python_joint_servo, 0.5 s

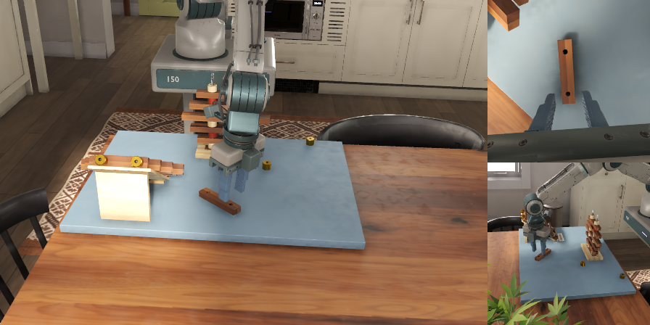R joints -24 62 -20 69 15 58 -46, 677 127 829, -10 -11 -99, -77 63 1, 38. Torso joints 536. Camera 1604 166 1402, -88 -2 -48, -3 100 3
arm.servo_j([-0.424, 1.073, -0.350, 1.201, 0.262, 1.020, -0.803])
arm.gripper.move(0.038)
torso.move(0.536)

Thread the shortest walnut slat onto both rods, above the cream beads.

arm.servo_j([-0.421, 1.119, -0.345, 1.189, 0.268, 0.985, -0.782])
